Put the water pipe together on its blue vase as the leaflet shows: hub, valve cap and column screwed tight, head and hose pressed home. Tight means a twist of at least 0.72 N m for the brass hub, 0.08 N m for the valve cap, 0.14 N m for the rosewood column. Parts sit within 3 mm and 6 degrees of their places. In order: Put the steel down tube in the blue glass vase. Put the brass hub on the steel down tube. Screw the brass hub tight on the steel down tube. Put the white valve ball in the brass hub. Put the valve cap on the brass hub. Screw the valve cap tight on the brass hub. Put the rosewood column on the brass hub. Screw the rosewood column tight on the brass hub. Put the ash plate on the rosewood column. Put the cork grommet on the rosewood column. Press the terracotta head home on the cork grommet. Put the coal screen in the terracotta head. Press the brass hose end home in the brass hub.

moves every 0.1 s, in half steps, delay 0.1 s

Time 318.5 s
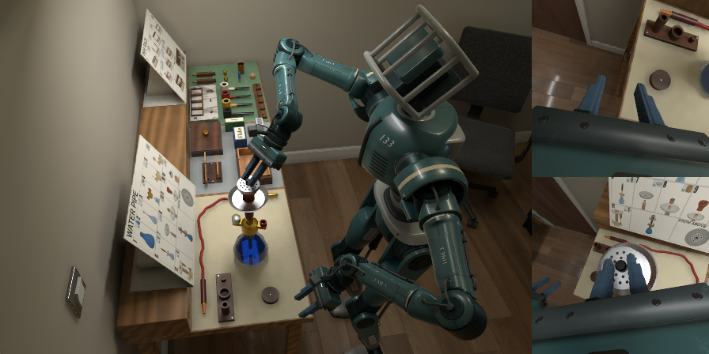C546 R490733473446575461441500581025e522685570 L526791406437577489483500599044e603715360

R504494503
R509490506
R518482513500500498500e510480512
R530476525501502494500
R544486541504508486516
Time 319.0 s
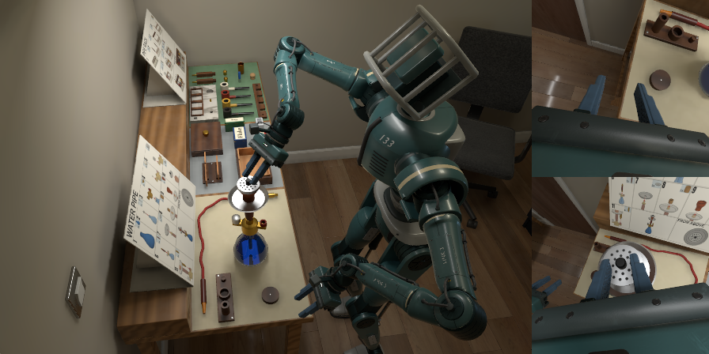C546 R491731475446575461441500581028e523683571 L526791406437577489483500599044e603715360

R552510557506512477500
R546536566507514471500
R534562568509516469500
R520580566509516471500
R511588560508516475500
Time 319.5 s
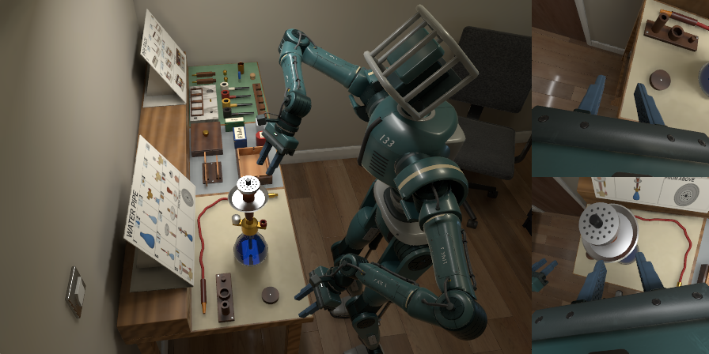C546 R503736490459586470451506587044e526683581 L526791406437577489483500599044e603715360

R503592559507514479500e504540527
R499594557509512481500e504538527
R497596556509512481500e504540525
R497598558507514481500e506544525
R497598558507512483500e507542521
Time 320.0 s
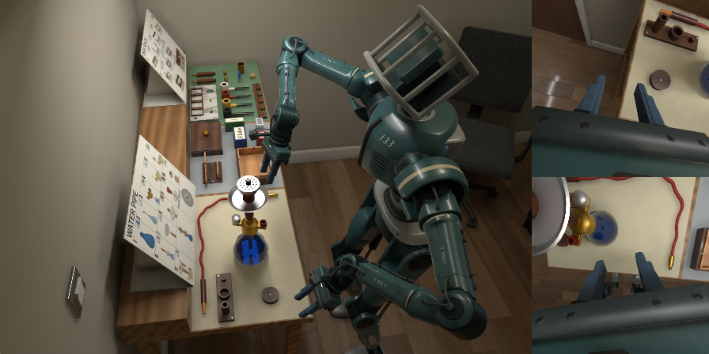C546 R504761506474595482464508593044e527694589 L526791406437577489483500599044e604715360

R497596558508512485500
R498594561508512485500
R501592559508512485500
R502590561508510487500
R504588561508510487500
